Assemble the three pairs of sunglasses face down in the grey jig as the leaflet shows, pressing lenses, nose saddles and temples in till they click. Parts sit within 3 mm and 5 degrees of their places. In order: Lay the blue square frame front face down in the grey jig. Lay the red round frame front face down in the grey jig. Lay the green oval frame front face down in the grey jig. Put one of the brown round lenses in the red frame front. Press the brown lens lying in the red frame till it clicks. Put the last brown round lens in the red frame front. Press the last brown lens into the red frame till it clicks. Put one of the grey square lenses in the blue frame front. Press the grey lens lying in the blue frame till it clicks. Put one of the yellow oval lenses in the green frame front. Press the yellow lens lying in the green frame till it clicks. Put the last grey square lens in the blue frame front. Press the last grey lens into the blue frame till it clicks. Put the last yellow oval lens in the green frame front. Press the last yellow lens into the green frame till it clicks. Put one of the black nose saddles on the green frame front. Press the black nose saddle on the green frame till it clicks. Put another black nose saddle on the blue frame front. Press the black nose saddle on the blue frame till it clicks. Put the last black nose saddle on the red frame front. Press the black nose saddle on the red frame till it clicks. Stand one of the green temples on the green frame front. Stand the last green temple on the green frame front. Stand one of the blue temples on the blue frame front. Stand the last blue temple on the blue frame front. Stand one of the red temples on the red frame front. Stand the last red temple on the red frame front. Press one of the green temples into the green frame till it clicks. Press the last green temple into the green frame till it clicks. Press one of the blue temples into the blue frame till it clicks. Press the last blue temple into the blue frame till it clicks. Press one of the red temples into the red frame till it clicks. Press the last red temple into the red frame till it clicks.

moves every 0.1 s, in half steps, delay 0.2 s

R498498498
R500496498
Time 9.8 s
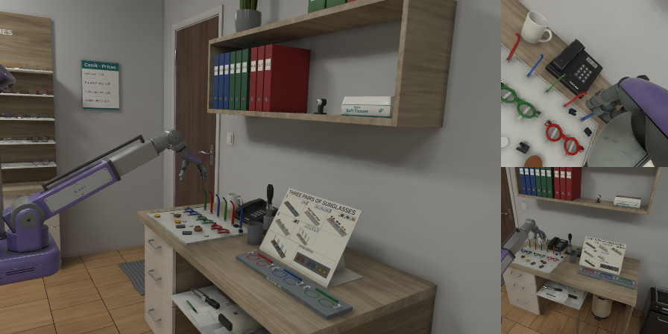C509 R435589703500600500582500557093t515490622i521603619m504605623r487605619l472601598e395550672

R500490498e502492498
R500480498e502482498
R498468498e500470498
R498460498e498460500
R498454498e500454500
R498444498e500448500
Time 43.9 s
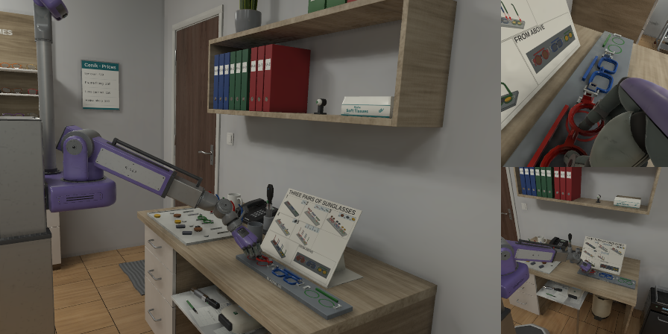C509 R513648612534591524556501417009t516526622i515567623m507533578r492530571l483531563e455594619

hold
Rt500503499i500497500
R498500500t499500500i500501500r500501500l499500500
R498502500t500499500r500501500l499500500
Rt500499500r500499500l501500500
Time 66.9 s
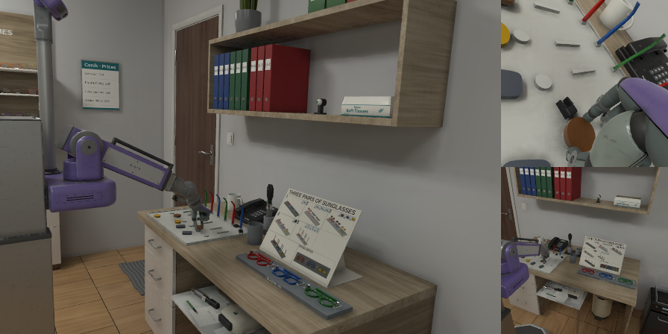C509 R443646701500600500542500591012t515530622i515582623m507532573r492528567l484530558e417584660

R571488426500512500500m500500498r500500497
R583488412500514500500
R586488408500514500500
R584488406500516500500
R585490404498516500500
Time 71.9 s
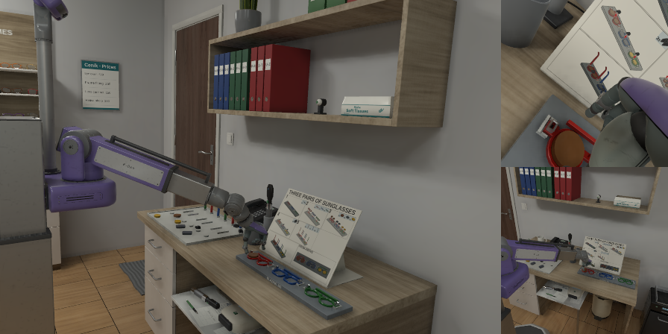C509 R512643622500600499584501555039t515509622i515591622m506535585r491531576l482532566e468585604

R520508514i500497501
R509518508i500497500l500500503
R502524502
R500526500i500499500
R500526500500500500500
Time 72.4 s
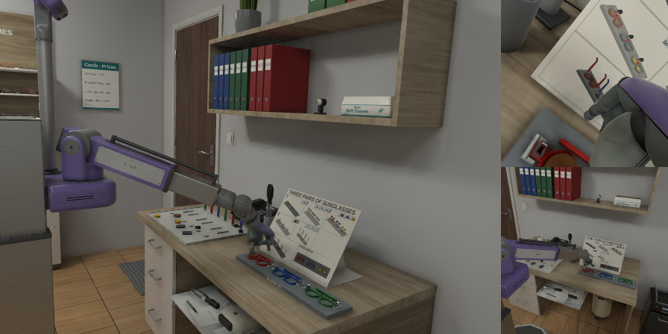C509 R517646625500600499584501555038t515508621i515586622m506536587r491531579l482532570e473587607

R500526500
R500524500
R500518500
R500494500t500500502
R502470500t500499502
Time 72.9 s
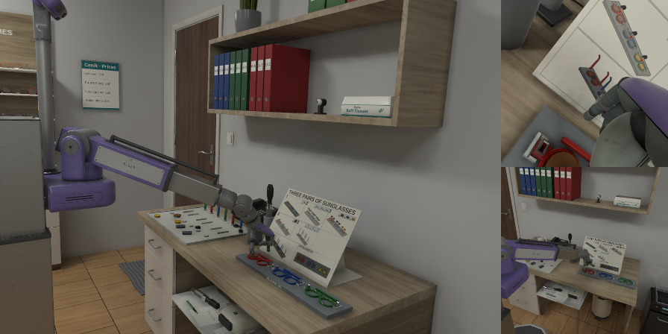C509 R517646625497600498584503554036t515510621i515586622m506536587r491531579l482532570e474587608

R500466500
hold
Rt500500499
hold
hold
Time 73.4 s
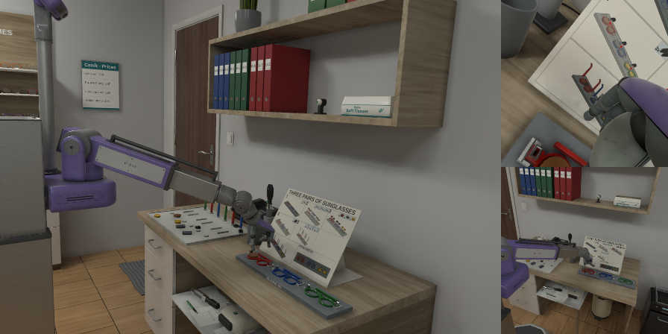C509 R517642625499600499584501555037t515509622i515586622m506536587r491531579l482532570e472584607

R482498519500498500500t500502500i500493501
R464498542500496500500t500504500
R443498569500494500500
R428498584500494500500
R420498593500492500500
R418498595502492500500
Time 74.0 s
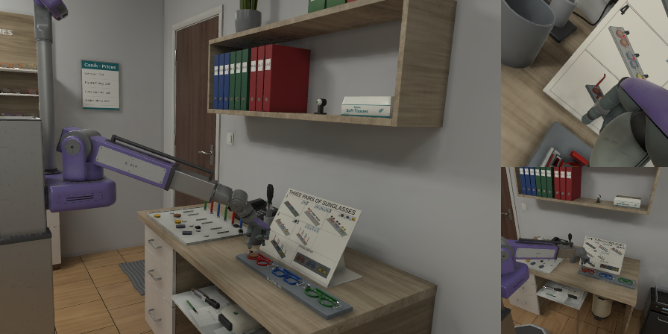C509 R510642634500600499582501557031t515512622i515580623m506536587r491531579l482532570e463583616

R419498597502492500500t500496500
R417498597502492500500i500501500
R419498597502492500500t500503500i500499500r500500499
R420498595502492500500t502524496i502479498m500499497r500499496l501500498
R420500595502492500500t500501500i500502500m500501500r500500499l500500501
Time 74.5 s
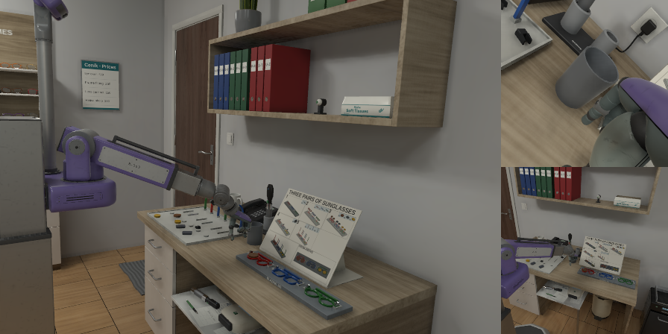C509 R490642658500600499579500562033t515510622i515580623m506536587r491531579l482532570e446582634

R420500595502492500500t499497501i499506500m500500501l500500501
R417500597502490502500t499494501i499509500
R417498597500490502500t500498500i500503500m500500501
R418498595500492500500i500501500
R420498595502492500500
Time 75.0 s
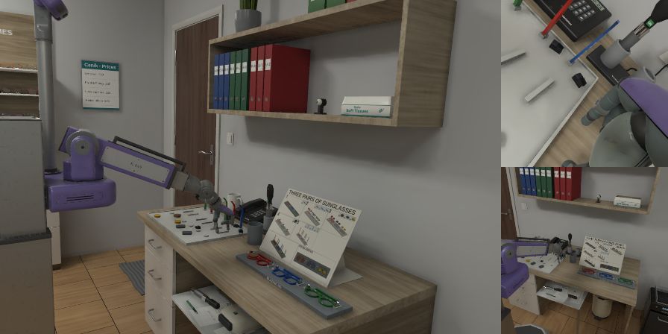C509 R470642681500600499574500567026t515516622i515578623m506536587r491531578l482532570e430582652

R420498595502492500500
R420498595502492502500
R420498595502492500500
R420498595502492500500
R420498595502492500500
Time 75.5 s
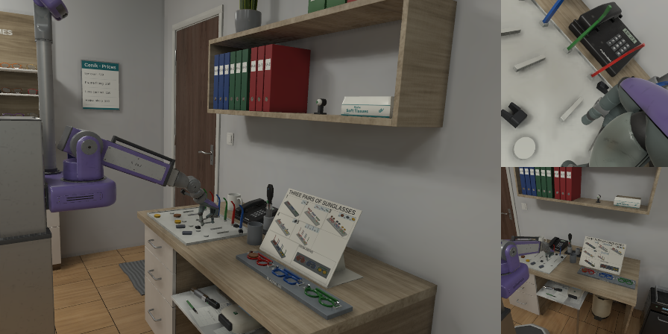C509 R450641704500600499570501572028t515515622i515580623m506536587r491531578l482532570e414581669

R419498597502492502500
R421498595502490502500
R421498595502490502500
R420498595502492500500
R420498595502492500500
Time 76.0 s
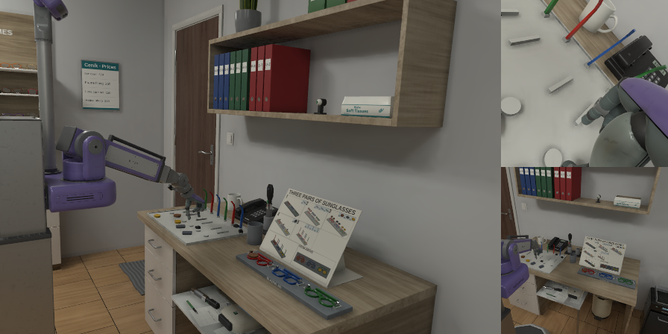C509 R431641728501600499564500577028t515515622i515580623m506536587r491531578l482532570e401582688

R420498593502492500500
R428498584502492502500
R445498565
R464498542502496502500
R484498521
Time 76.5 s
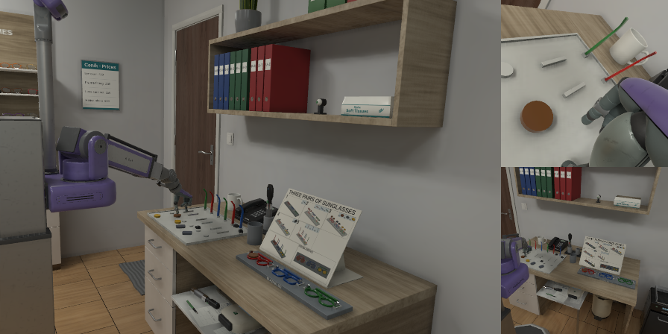C509 R412641750501600499559500580028t515515622i515580623m506536587r491531578l482532570e388582706

R495498507
R500498500502500500500
hold
hold
R495516505500506500500
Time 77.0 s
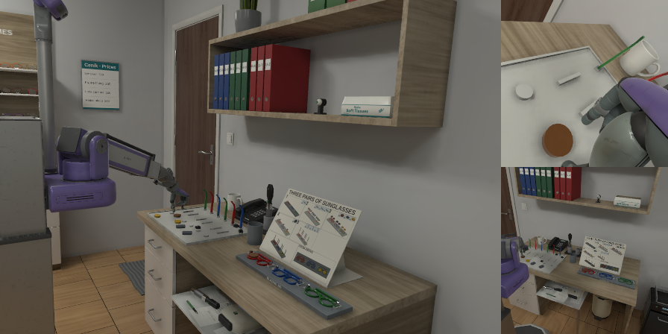C509 R409641755500600500558500581028t515515622i515580623m506536587r491531578l482532570e386582708

R490532512500510500500
R488540512500510500500
R493536507500508500500
R496524501
hold
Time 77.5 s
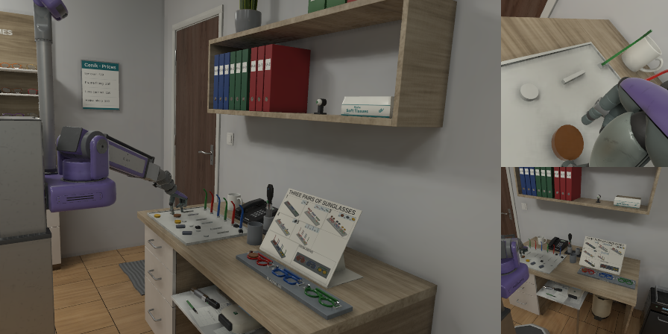C509 R407647757500600500563500578028t515515622i515580623m506536587r491531578l482532570e384588711

hold
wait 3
R502496498
hold
hold
hold
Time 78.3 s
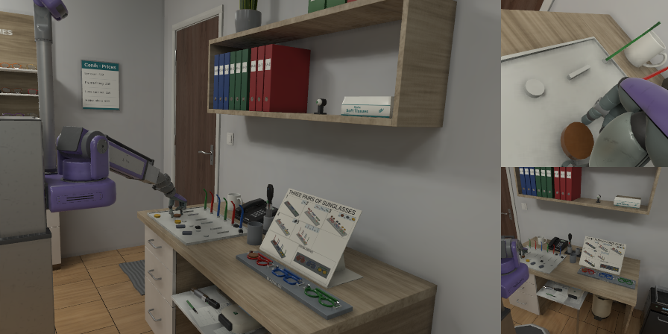C509 R407649757500600500564500577028t515515622i515580623m506536587r491531578l482532570e384589711

Rt500503500i500502500
Rt500505500i500501500
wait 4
Rt500499500m500500499
Rt500504499i500496500m500498496r500499496l501500497
Rt500498500i500501500m500500499r499500500l500501501
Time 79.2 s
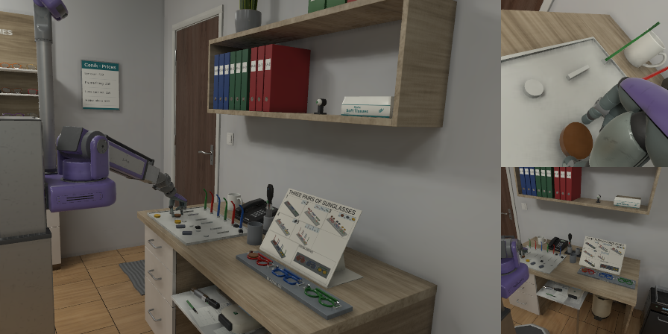C509 R407649757500600500564500577022t515520622i516579623m506536586r491531577l482532569e384589711

Rt500501500i499500500m500500501r500500501
Rt500502501i499500500m500501502
Rt500503500i499500500
Rt500504500
Rt499504500i500501500
hold
Rt500503500
